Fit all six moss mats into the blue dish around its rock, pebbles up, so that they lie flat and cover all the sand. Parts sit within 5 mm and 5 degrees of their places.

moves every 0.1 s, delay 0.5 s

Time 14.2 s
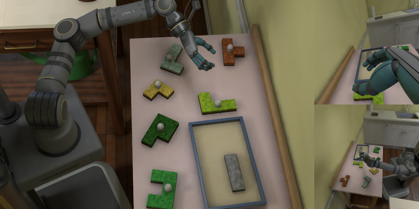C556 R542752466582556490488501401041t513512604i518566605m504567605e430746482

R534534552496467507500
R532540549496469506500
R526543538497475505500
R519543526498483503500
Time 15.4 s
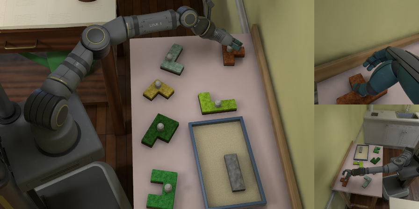C556 R566782509551573545566500425041t513512604i518566605m504567605e450746475

hold
hold
R501499498
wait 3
R498502500
R496504501
R494509501
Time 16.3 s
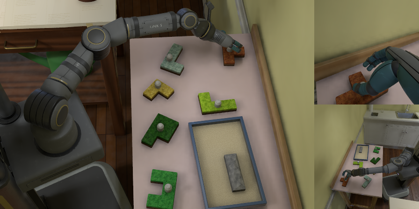C556 R566783509551573545566500425041t513512604i518566605m504567605e451746475

R495511501
R496514500
R498514500t500503500i500498500m500497500
R498512500t500509500i500492500m500492500
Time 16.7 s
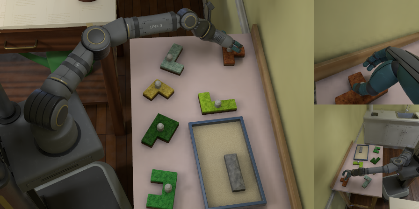C556 R566784508551573545566500425041t513512604i518566605m504567605e451746475

R499510500t500512500i500488500m500488500
Rt500511500i500489500m500488500
Rt500510500i500490500m500490500
Rt500501500i500499500m500500499
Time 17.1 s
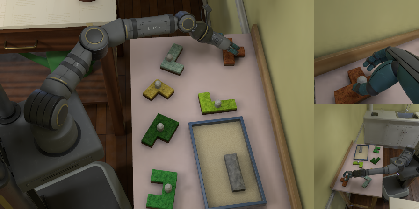C556 R564787509551573545566500425041t513512604i518566605m504567605e449748476

Rt500506498i500497499m500501499
Rt501512495i499494497m500499498
R501499499
R501495499t501508498m500496499
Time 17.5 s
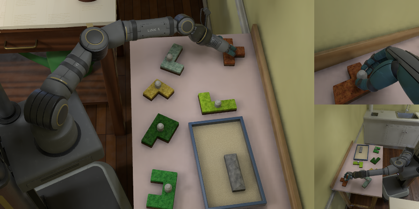C556 R564790509551573545566500425018t513524604i518555605m504554605e449749476

R501489499i500493498
R500477498
R499466495
R496458486e490476502
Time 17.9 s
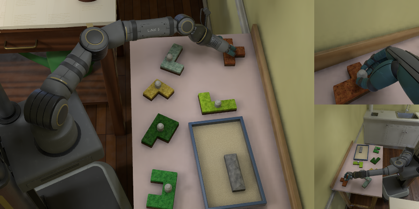C556 R564791509551573545566500425016t513526604i518554605m503554604e449749476

R493456475500499500500t501511497i500493498
R490465464t501512496i499492498m500496499
R488476457500498499500t501513496
R486488451500498499500i499491497
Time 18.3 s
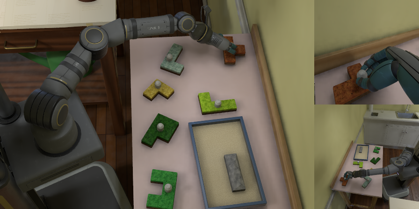C556 R564786509551573545566500425015t513525604i518553605m503553605e449748476

R484495448499498499500m501495498
R483499444499498499500
R483501442499498499500
R482501441499498500500
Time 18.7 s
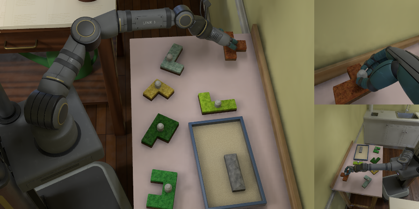C556 R561774501551573546567500426015t513526604i518553605m503553605e444738477

R483501442499498500500
R483501443499498500500
R483501444499498500500
R483501445499498499500
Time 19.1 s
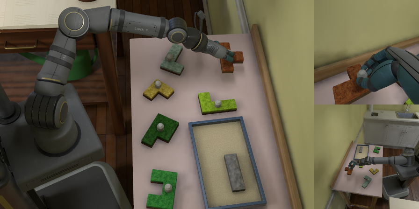C556 R556771485551572547569498428015t513526604i517553605m504553605e437725474

R484500447500497499500
R485499449500497499500
R486497451
R486497454499498499500
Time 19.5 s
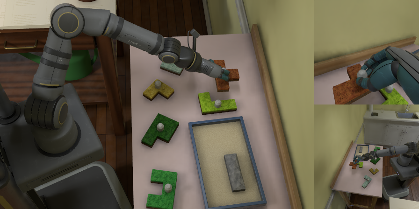C556 R551772466550572547571497429015t513526604i517553605m504553605e437708461

R486498455499498499500
R486499455500498499500
R486500454500498499500
R486502451500498500500
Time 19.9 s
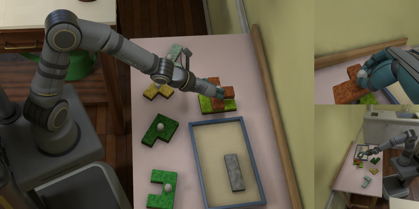C556 R546772448549572548573496431015t513526604i517553605m504553605e439696441

R486505450499497500500
R487514455
R489522464500498500500
R493525478
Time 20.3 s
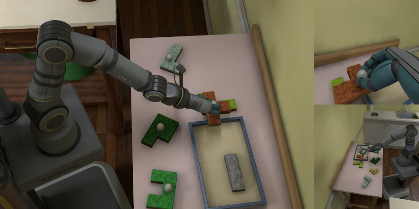C556 R541772434549572549574495433015t513526604i517553605m504553605e438691427

R496522489
R499515495
hold
hold
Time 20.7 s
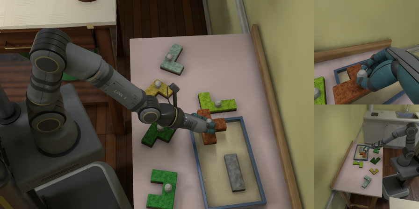C556 R537774418549572550575494435015t513526604i517553605m504553605e436690420

hold
hold
hold
hold
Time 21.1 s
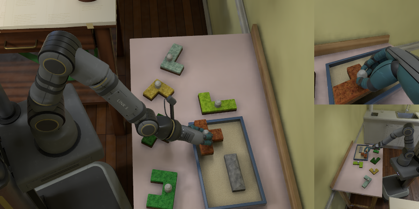C556 R535781414548572551576495435015t513526604i517553605m504553605e441692419

R500500501
R501500502
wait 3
R500500500
hold
hold
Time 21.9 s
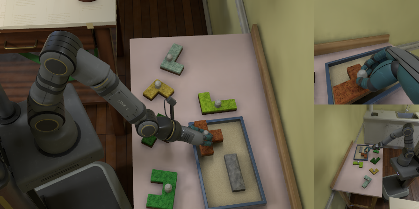C556 R535781414548572550576495435015t513526604i517553605m504553605e442692419

R499501500499501499500
R499502499499502499500
R499503499
R499504500
R500505500t501512497i500491498m500494498
R500506500
R500507500
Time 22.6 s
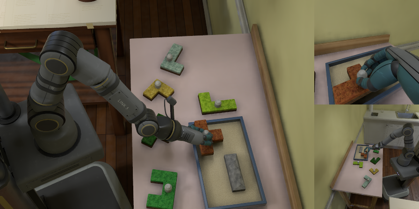C556 R535782415548572550576494435015t513526604i517553605m504553605e442692420

R500507500
R499507501
R499507501
R498507501
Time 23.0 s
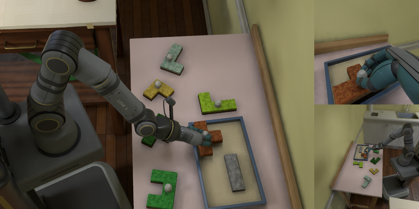C556 R535783415550572549575493434015t513526604i517553605m504553605e443693420

R497506501
R497506501
R498506501
hold
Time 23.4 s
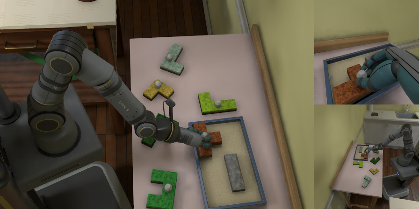C556 R535785415550572549575493434014t513525604i518553605m504552605e445693421

hold
hold
Rt501509497i500495498m500497498
Rt500502500i500499500m500499500
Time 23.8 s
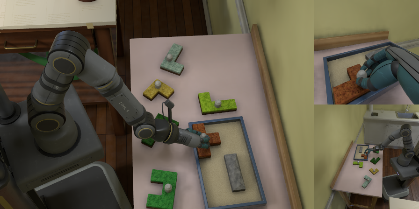C556 R534787415550572549575493434014t513525604i518552605m504552605e446694421

Rt500499500i500501500m500501500
R501499500t500498500i500501500m500501500
Rt500498500i500502500m500502500
R501497500t500498500i500502500m500503500
R500493500t500494500i500507500m500507500
R500487501500499500500t500498500i500502500m500503500
R498478506500496500500t500494500i500506500m500506500
R497472513500490501500t500493500i500507500m500508500
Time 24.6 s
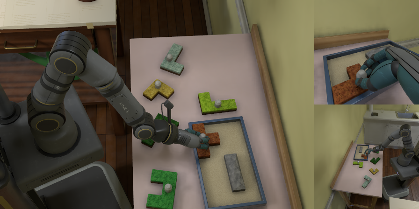C556 R533788415550572549575493434018t513523604i518554606m503554605e447694421

R494473526500482501500
R492480538499473501500
R490488545499468501500
R489495549499465502500
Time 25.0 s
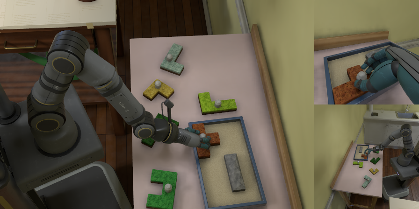C556 R533787415550572549575493434027t513519604i518559606m503559605e445693421

R488498550499464502500
R487500551498464503500
R487501551498464502500
R487501552498464502500
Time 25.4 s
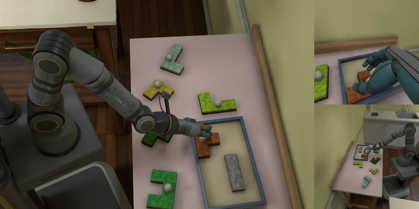C556 R532778422540572556585494447040t513513604i518566606m503566605e438691418

R487501552498464501500
R487500552498464501500
R488500552498464501500
R488500553498464501500
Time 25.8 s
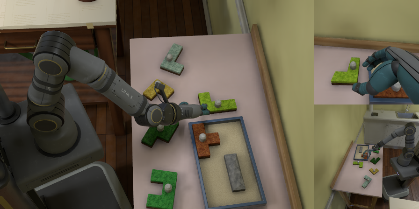C556 R527777439515574566598495484041t513513604i518566606m503567605e439691418

R488500553498465501500
R487500554498465500500
R487500553498465500500
R487502554498465500500
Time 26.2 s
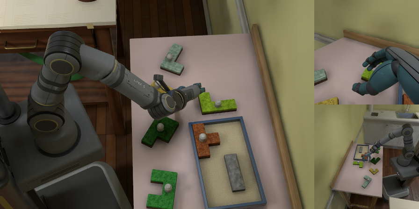C556 R522777456487575565597496524041t513513604i518566606m503567605e445693420

R487505553498465499500
R487509552499466499500
R489516545499471499500
R491522536499477499500
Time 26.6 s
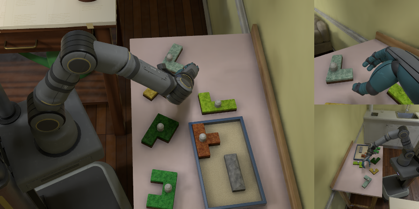C556 R517777473463577552580498560041t513513604i518566606m503567605e452697425

R494524522499485500500
R497522511
R499514503
R500507501
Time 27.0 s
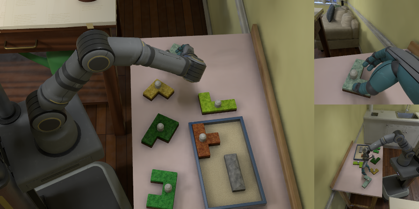C556 R512779489446578532551499586041t513513604i518566606m503567605e461705432

R500502500
hold
hold
hold
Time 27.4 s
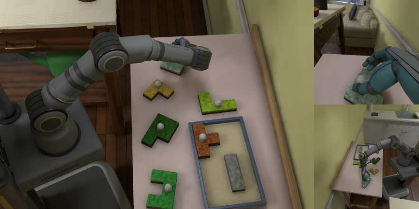C556 R510786498441578519531501595041t513513604i518566606m503567605e467714438

hold
R500499499
hold
hold
R500503499
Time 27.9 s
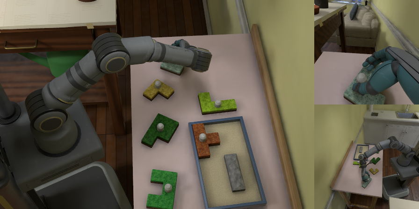C556 R510788498441578519531501595041t513513604i518566606m503567605e468715439

R500507499t500504500i499497500m500497500
R500509499t500509500i499491500m500492500
R500507499501500499500t500513500i500487500m500488500
Rt500512500i500487500m500488500
Rt500509500i500493500m500490500
R500501500500500500500t500498500i500499499m500495500
R500501500t500503498i500494498m500500499
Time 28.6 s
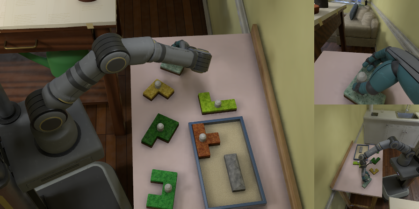C556 R510789498441578519531500595038t513515605i518564606m503565605e468715439

Rt500510497i500491498m500499499
R500499499t501516495i499489497m500497498
R500495499t501517495i499489496
R500489499i499488496
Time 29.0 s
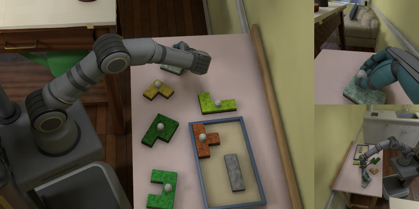C556 R510790498442579520531499595017t513524605i518554606m503553606e468716439

R501477499500501500500
R502466496500503500500
R508458486500511500500m501496498
R514456474500519500500
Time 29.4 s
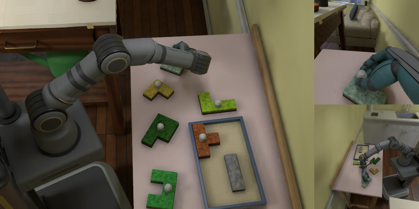C556 R510790498441579519531500595015t513525604i518552606m503552605e468716439

R520464463501527499500
R523476456501532499500
R524488452501535499500
R525495451500536499500
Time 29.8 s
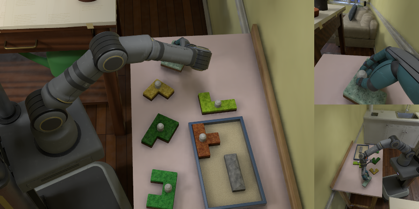C556 R510783498442579521533500594015t512525604i518552606m503553605e467713438

R525498452500537499500t503515495m500496499
R525499452500537499500
R524500452500537499500
R524500452499536499500
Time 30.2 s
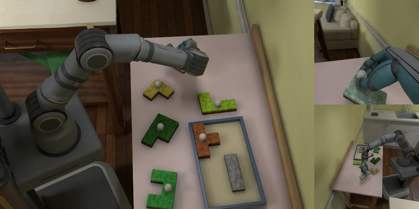C556 R516772487451579537559499581015t512525604i518552606m504552605e459703432

R524500453499536499500
R524500454499536499500
R524500454499537499500
R525499454499537499500
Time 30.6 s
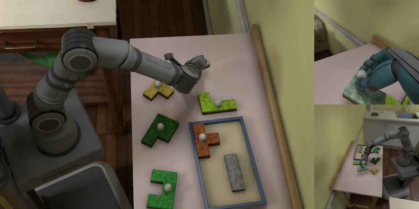C556 R525772472471579554587498550014t513525604i518552606m504552605e451697426

R524500455499537499500
R524500455499536499500
R524500457498535499500
R523500459498534499500
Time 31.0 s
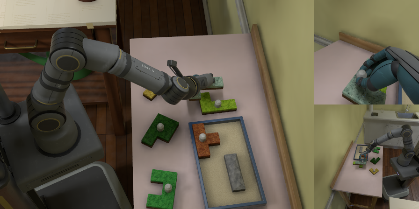C556 R534772457496580560599497512014t513525604i518553606m504552605e446694423

R520500464499530500500
R518500469499527500500
R518500470499525500500
R519499469499526500500
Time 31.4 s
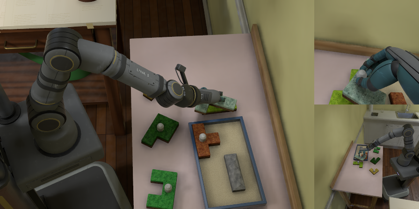C556 R543772442521580556596496471014t513525604i518553606m504552605e443693422

R522498465498530500500
R524498462498533500500
R526500461498535499500
R525504462498534499500
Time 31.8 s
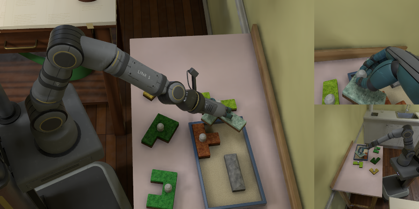C556 R550772430538581545580495441014t513525604i518553606m504552605e444693425

R522513467499529499500e530530519
R517521474499523500500
R511524483499514500500
R505521492
